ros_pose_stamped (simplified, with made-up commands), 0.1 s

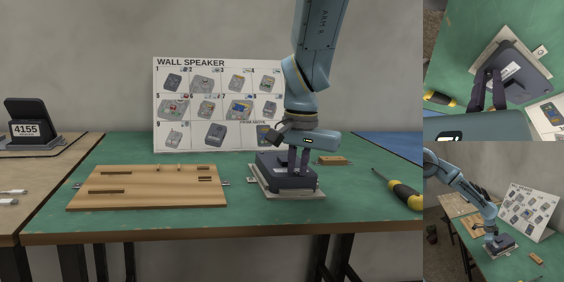R 515 -92 862, -1 -1 -100, 79 61 -1, 13. Base. Camera 79 264 1091, 89 -34 -31, -35 -94 3
pose: {position: {x: 0.5149, y: -0.0924, z: 0.8622}, orientation: {x: -0.441, y: -0.898, z: 0.006, w: 0.001}}
gripper: {position: 0.0129}
base: {forward: 0.0000, left: 0.0000, turn_left: 0.000}

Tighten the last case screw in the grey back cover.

pose: {position: {x: 0.5123, y: -0.0908, z: 0.8620}, orientation: {x: -0.205, y: -0.979, z: 0.003, w: 0.003}}
base: {forward: -0.0002, left: 0.0001, turn_left: 0.000}
